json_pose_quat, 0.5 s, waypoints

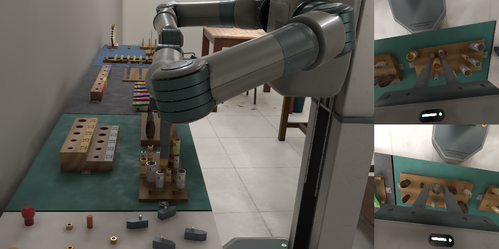R 420 -171 62, 0 0 -100, -1 100 0, 45. L 442 128 59, 0 0 -100, -1 100 0, 38. Base. Camera 489 1169 522, -10 -93 -34, -100 8 5
{"right": {"position": [0.420, -0.171, 0.062], "rotation": [0.001, 0.004, -1.000, 0.002], "gripper": 0.045}, "left": {"position": [0.442, 0.128, 0.059], "rotation": [0.002, -0.004, 1.000, 0.000], "gripper": 0.038}, "base": [0.000, 0.000, 0.000]}

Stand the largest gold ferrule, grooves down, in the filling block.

{"right": {"position": [0.420, -0.171, 0.053], "rotation": [0.000, 0.004, -1.000, 0.001]}, "left": {"position": [0.442, 0.128, 0.051], "rotation": [0.003, -0.004, 1.000, -0.001]}}
